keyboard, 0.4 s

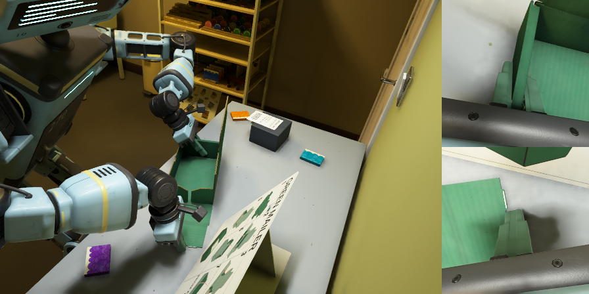R -51 691 475, 26 97 -3, -6 -1 -100, 0. L -12 677 839, 61 79 -7, -10 -1 -99, 9. Base. Camera 705, 4 62 79, 100 -7 0

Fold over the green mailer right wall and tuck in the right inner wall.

R> a1 r24 w3 i2 e3 L> x4
